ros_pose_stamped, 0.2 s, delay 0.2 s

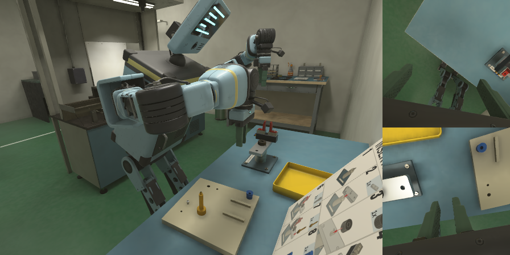R 434 -105 150, 0 1 -100, -4 -100 -1, 22. L 389 319 295, 0 1 -100, 38 -93 -1, 110. Base. Camera 625 -714 434, -51 79 -34, 85 53 -4
right_pose: {position: {x: 0.4338, y: -0.1053, z: 0.1504}, orientation: {x: -1.000, y: 0.018, z: 0.000, w: 0.003}}
right_gripper: {position: 0.0219}
left_pose: {position: {x: 0.3892, y: 0.3195, z: 0.2952}, orientation: {x: -0.981, y: -0.193, z: 0.000, w: 0.003}}
left_gripper: {position: 0.1100}
base: {forward: 0.0000, left: 0.0000, turn_left: 0.000}

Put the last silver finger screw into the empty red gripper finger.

right_pose: {position: {x: 0.4007, y: -0.1956, z: 0.1297}, orientation: {x: -1.000, y: 0.009, z: 0.002, w: -0.001}}
left_pose: {position: {x: 0.3890, y: 0.3196, z: 0.2957}, orientation: {x: -0.981, y: -0.193, z: 0.000, w: 0.003}}
base: {forward: -0.0001, left: -0.0002, turn_left: 0.000}
